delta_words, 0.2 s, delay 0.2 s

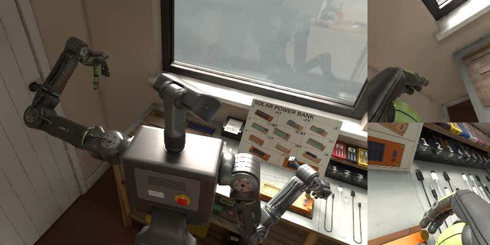R 580 958 720, 2 100 1, 94 -2 33, 19, tips 15 30 124, 24 64 125, 6 64 125, -10 40 62, -22 40 56. L -354 611 1073, 0 100 0, -24 0 -97, 96, tips 15 12 123, 21 -106 124, 4 -106 125, -13 -107 122, -28 -104 102. Base. Camera 1006, 2 62 79, 100 -3 0

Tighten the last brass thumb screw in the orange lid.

R right 1 near 2 tipaway 1 ccw 31 open 1t500500500i500500500m500500500r500499503l500500501 L right 1 near 1 tipaway 0 B500500500
